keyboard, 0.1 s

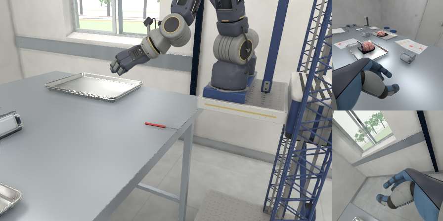R -117 183 1508, -96 18 21, 25 27 93, 10, tips 13 23 104, 13 55 105, 5 36 63, -8 34 56. L -142 178 757, -48 66 58, 71 -9 70, 11, tips 13 -22 104, 13 -55 105, 5 -36 63, -9 -34 55. Camera 436, 1 38 92, 100 -4 0

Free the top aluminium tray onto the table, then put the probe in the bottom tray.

R> a14 f6 s6 z5 L> a15 f6 w16 l1 z4
